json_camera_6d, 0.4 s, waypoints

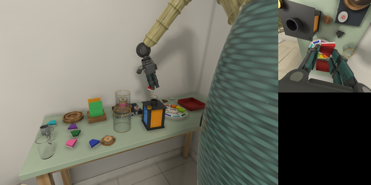R 95 -51 873, 31 86 40, -24 -34 91, 37. Base. Camera 474, 2 -94 -35
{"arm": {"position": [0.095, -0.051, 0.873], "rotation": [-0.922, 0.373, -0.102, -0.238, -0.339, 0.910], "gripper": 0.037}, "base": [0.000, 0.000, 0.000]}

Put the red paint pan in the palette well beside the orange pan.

{"arm": {"position": [0.191, -0.039, 0.939], "rotation": [-0.896, 0.409, -0.174, -0.324, -0.334, 0.885], "gripper": 0.031}, "base": [0.000, 0.000, 0.000]}
